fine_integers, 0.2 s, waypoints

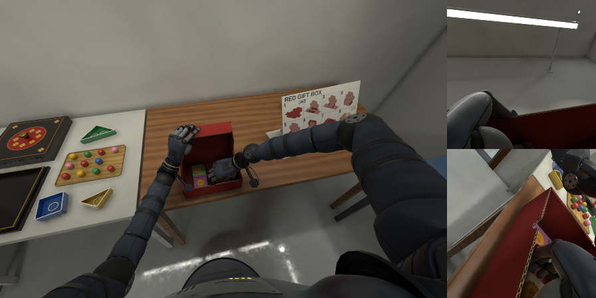R 495 -64 797, 20 3 -98, -6 100 2, 76, tips 14 1 124, 20 91 125, 4 92 125, -13 93 122, -28 94 107. L 590 20 1019, 74 -67 6, 9 1 -100, 0, tips 16 -41 124, 22 -55 127, 4 -53 124, -13 -49 121, -28 -49 110. Base. Head -9 52. Camera 120 -11 1488, 62 -9 -78, -15 -99 0
49534,-6352,79721,-811,29429,368,7553,1382,83,12387,1986,9102,12542,439,9171,12528,-1280,9267,12173,-2808,9404,10747,58962,2038,101867,-6836,16695,-17264,0,1581,-4095,12399,2189,-5465,12664,383,-5277,12390,-1309,-4915,12139,-2787,-4927,10957,0,0,0,-1497,9013

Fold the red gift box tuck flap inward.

49509,-6574,78464,-847,29504,94,7466,1496,236,12450,2095,9169,12541,440,9192,12529,-1283,9252,12174,-2809,9405,10759,59434,1956,101158,-6328,16388,-17260,0,1452,-5819,11711,1983,-3730,11952,486,-4925,12364,-1212,-4517,11950,-2780,-4981,10948,-1,0,0,-1470,9014
